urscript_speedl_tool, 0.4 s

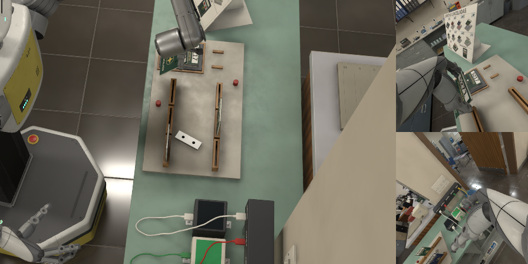R -235 1426 466, 69 37 63, 57 26 -78, 104, tips 9 -10 133, 25 112 135, 7 113 135, -11 113 131. L 67 1631 1133, 13 99 -1, -6 0 -100, 83, tips 11 -3 134, 26 -101 136, 7 -102 135, -11 -47 60. Base. Camera 1799, 6 89 46, 100 -7 0

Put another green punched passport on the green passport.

speedl(in_tool([0.000, 0.000, 0.000, 0.00, 0.00, 0.00]), a=5) # right
rq_move(0) # right
set_thumb([0.000, 0.000, 0.000]) # right
set_index([0.000, 0.000, 0.000]) # right
set_middle([0.000, 0.000, 0.000]) # right
set_ring([0.000, 0.000, 0.000]) # right
speedl(in_tool([0.025, -0.075, 0.060, 0.01, -0.66, 0.01]), a=5) # left
rq_move(88) # left
set_thumb([0.000, 0.000, 0.000]) # left
set_index([0.000, 0.000, 0.000]) # left
set_middle([0.000, 0.000, 0.000]) # left
set_ring([0.000, 0.000, 0.000]) # left
set_base([0.000, 0.000, 0.000])
